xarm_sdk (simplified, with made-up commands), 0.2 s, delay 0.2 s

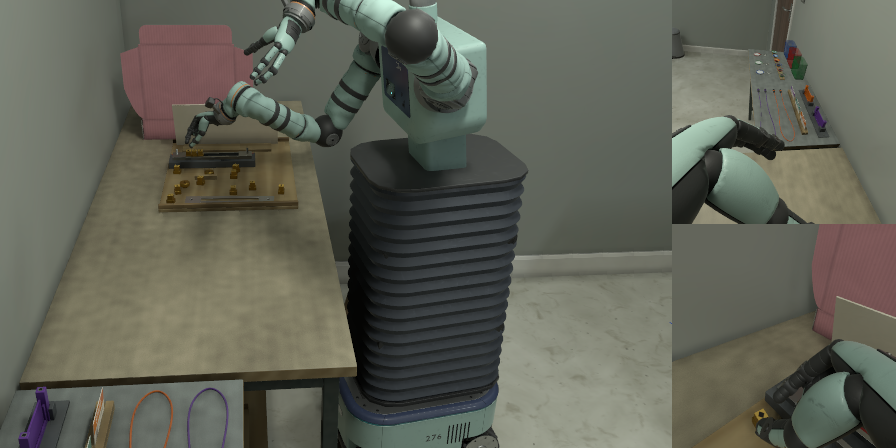R 573 -279 109, 59 15 -80, 26 -97 1, 9, tips 13 24 104, 13 55 105, 5 36 58. L 484 235 458, 76 -17 -63, -2 -97 24, 81, tips 13 10 103, 18 -89 104, 3 -89 105. Base. Camera 718 1663 860, -24 -85 -46, -96 26 2
right.set_servo_cartesian([573.4, -278.9, 108.9, 179.2, -37.2, 15.7])
right.set_gripper_position(92)
right.move_thumb(12.9, 24.3, 104.1)
right.move_index(13.0, 55.1, 105.3)
right.move_middle(5.4, 36.1, 58.1)
left.set_servo_cartesian([484.3, 234.6, 457.8, 159.0, -47.9, 14.8])
left.set_gripper_position(850)
left.move_thumb(12.7, 10.3, 103.3)
left.move_index(17.8, -89.0, 104.3)
left.move_middle(3.4, -89.5, 105.3)
base.move(0.0, 0.0, 0.0)

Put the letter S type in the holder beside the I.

right.set_servo_cartesian([612.2, -194.2, 109.5, 179.3, -12.9, 44.3])
right.set_gripper_position(109)
right.move_thumb(12.9, 23.4, 104.1)
right.move_index(12.7, 55.5, 105.2)
right.move_middle(5.4, 37.2, 61.0)
left.set_servo_cartesian([484.4, 234.9, 457.7, 159.0, -47.9, 14.8])
base.move(-0.1, 0.0, 0.0)
